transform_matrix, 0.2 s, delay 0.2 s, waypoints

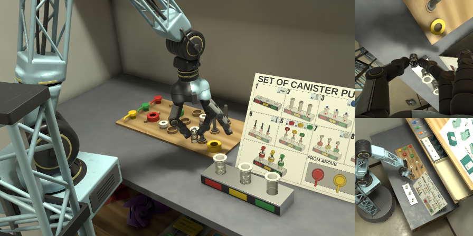R 420 -237 990, 1 0 -100, 52 -85 1, 17, tips 0 -21 175, 30 106 171, 0 18 177, -30 99 175. Camera -602 -660 1637, 80 37 -48, 37 -92 -10
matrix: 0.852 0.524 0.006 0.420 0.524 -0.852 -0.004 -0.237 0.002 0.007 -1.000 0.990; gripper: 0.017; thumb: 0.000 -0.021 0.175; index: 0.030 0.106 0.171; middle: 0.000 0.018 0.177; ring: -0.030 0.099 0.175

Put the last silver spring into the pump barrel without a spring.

matrix: 0.849 0.529 0.004 0.375 0.528 -0.849 -0.024 -0.334 -0.010 0.023 -1.000 0.997; gripper: 0.003; thumb: 0.000 -0.011 0.171; index: 0.030 0.106 0.172; middle: 0.000 0.003 0.171
